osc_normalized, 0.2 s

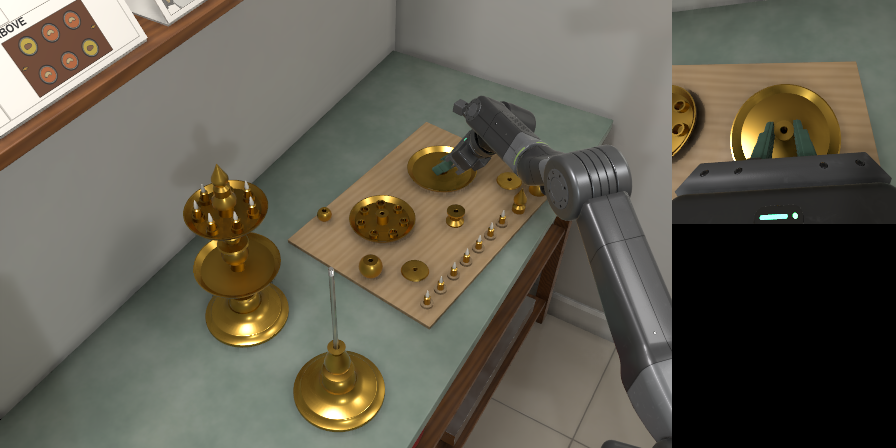R 576 -675 830, 62 -17 -77, -26 -97 0, 27. Base. Camera 346 550 1912, 26 -65 -72, -94 -34 -4

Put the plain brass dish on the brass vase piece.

[0.006, 0.004, 0.125, 0.000, 0.000, 0.000, 1.00, 0.000, 0.000, 0.000]
